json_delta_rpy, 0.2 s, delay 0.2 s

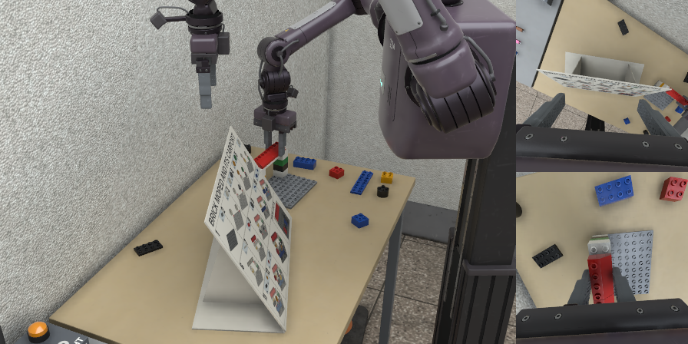R 347 -425 102, 0 0 -100, -86 50 0, 31. L 483 -11 445, 0 0 -100, 0 -100 0, 110. Base. Camera 367 1148 902, 2 -87 -48, -100 -1 -1

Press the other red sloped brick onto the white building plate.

{"right": {"position": {"x": -0.3, "y": 0.3, "z": 0.2}, "rotation": {"roll": -0.1, "pitch": -0.1, "yaw": 0.0}, "grip": 0.44}, "left": {"position": {"x": -0.4, "y": 0.3, "z": 0.2}}}
